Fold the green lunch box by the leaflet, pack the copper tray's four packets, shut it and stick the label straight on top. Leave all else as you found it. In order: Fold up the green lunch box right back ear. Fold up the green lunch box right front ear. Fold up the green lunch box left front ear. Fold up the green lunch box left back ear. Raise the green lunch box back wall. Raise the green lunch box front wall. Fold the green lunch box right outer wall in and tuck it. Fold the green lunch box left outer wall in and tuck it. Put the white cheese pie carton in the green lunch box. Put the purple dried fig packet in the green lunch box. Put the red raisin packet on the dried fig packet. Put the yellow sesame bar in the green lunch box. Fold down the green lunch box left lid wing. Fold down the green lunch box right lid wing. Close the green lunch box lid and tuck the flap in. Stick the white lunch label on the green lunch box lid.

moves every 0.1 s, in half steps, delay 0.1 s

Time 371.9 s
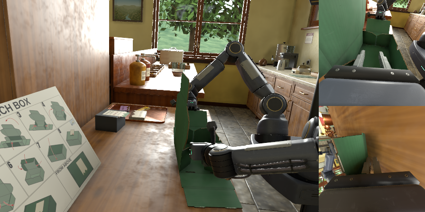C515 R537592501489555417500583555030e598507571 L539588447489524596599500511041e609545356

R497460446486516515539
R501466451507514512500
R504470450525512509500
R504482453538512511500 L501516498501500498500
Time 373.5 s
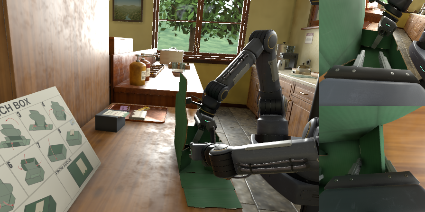C515 R538599479466594499499501600062e609493512 L539588447489525596599499511041e609544356

hold
R499500504500500500460
R497502505500500500460
R496506507500502500460
R495508511
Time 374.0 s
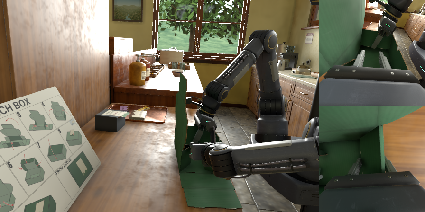C515 R537599480466594499498500600062e608493511 L539588447489525596599499511041e609544356

R498508518500500500500
R498506525500500500460
R499506523500500500490
R501508517500500500490
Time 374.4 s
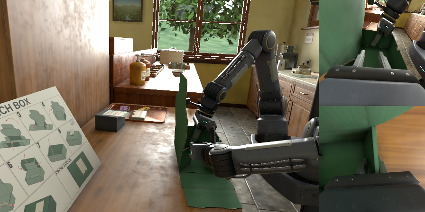C515 R537601485466594500499500600012e608493513 L539588447489525596599499511041e609544357

R500506512500500500494
R501504513500500500489
R501504510
hold
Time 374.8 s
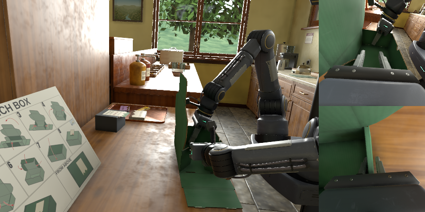C515 R537601485466594499499500600010e607493514 L539588447489524596599499511041e609544356

R502500501 L501500503500500500500
hold
hold
hold
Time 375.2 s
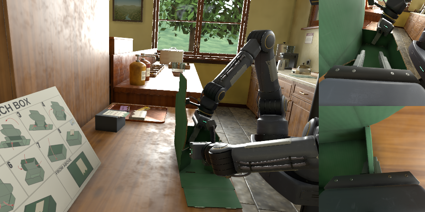C515 R537601485466594500499500600009e608493514 L539587447490525596599499511041e609544357

R501500503
R501500503500500500509
R501504503
R502510501
R502518501 L500502500
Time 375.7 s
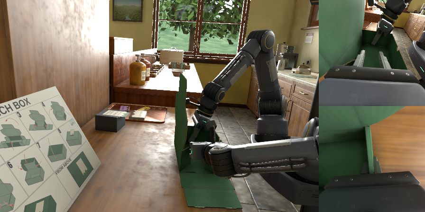C515 R537601485466594500499500600009e607493514 L539587447489525596599499511041e609544357

R502526501
R501532503497500501509
R501536503
R501534503
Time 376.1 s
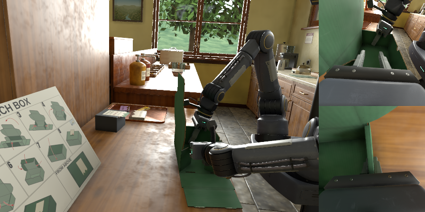C515 R537602485467595499499501600010e606494514 L539587447489525596599499511041e609544357

hold
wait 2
R499526502
R499520502
R499518502
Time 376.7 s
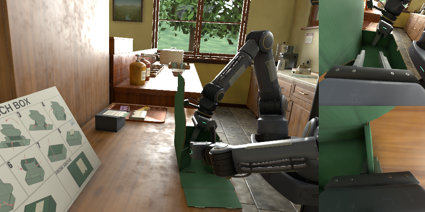C515 R537602485468595499499501600010e606494515 L539587447489525596599499511041e609544357

hold
hold
R499518502501500506490 L501496503
L501486503
L501462498
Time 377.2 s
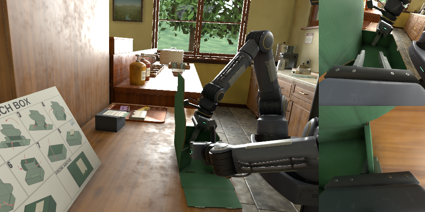C515 R537602485468595500499500600009e606494514 L539585447489524596599499511041e609543357

L503444488499500497521
L505446463493496486500
L503454437484490473500
R499514502 L500468419476486460500
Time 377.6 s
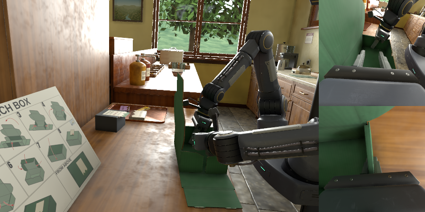C515 R537602485468595500499500600009e606494514 L540576440489531594598490515045e615531360

R499512502 L501478407474484452500
R499510502 L503482407473484449500
L503484407471484450500
L502490416471478453500
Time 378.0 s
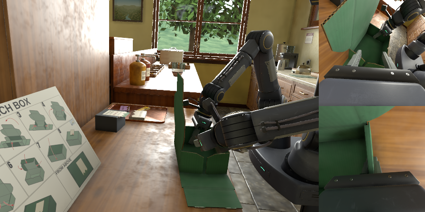C515 R537602485468595500499500600009e606494514 L540571419493552585586461531062e619517368

L500496426471472457500
L501502436469466460500
L500506445468464465500
L501510451466462468500
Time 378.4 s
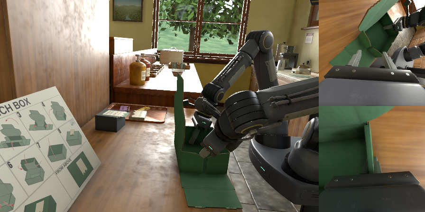C515 R537602485468595499499500600009e606494514 L540572405493572569561448560062e619509375

L501512455466462471500
L500512460466460471500
L502514461465458473500
L503518462464460474500
